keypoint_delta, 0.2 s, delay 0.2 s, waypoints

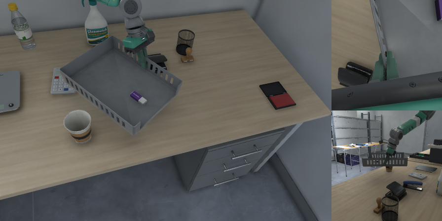R -18 673 718, 25 94 -24, -61 -3 -79, 3. Camera 849, 7 80 60, 100 -9 0

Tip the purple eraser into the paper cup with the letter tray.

R404475487473509515481508520
